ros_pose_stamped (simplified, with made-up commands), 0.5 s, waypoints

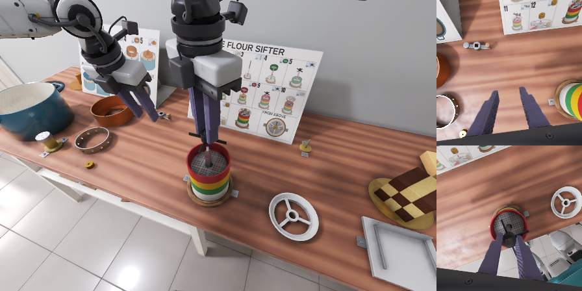R 417 40 1030, 0 -1 -100, -73 -68 0, 27. L 545 229 973, 24 -7 -97, -30 -96 0, 44. Base. Camera 149 4 1287, 67 3 -74, 4 -100 0
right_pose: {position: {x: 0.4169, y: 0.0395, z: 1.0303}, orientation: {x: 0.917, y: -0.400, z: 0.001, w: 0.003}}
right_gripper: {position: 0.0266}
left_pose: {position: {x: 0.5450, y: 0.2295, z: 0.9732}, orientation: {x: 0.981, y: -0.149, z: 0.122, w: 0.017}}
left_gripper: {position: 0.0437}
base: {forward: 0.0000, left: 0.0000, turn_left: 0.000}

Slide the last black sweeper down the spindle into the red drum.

right_pose: {position: {x: 0.4173, y: 0.0398, z: 0.9912}, orientation: {x: 0.916, y: -0.400, z: -0.007, w: 0.000}}
right_gripper: {position: 0.0219}
left_pose: {position: {x: 0.5449, y: 0.2290, z: 0.9730}, orientation: {x: 0.981, y: -0.149, z: 0.123, w: 0.017}}
